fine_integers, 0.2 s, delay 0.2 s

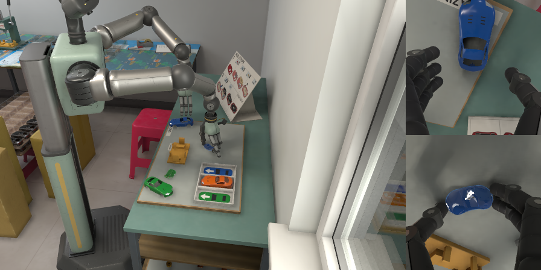R 583 -93 33, -3 -5 -100, 41 -91 3, 59, tips 0 -44 145, 23 29 147, 0 33 146, -23 102 129. L 514 174 111, -1 -3 -100, 8 100 -3, 86, tips 0 53 145, 23 -51 146, 0 -51 146, -23 -51 146. Base. Camera 223 -1397 995, 20 81 -55, 97 -23 2
58268,-9253,3259,30299,6483,-654,5867,0,-4357,14473,2303,2941,14670,0,3279,14629,-2303,10216,12946,51410,17367,11066,-1325,-31298,522,8628,0,5290,14497,2303,-5098,14642,0,-5108,14644,-2303,-5072,14647,0,0,0

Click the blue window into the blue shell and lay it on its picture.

58276,-9193,3292,30272,6490,-644,4194,0,-3757,14473,2303,2683,14580,0,2818,14570,-2303,9477,13574,51415,17362,11083,-1324,-31299,509,8568,0,5295,14516,2303,-5088,14685,0,-5148,14617,-2303,-5137,14646,4,2,3
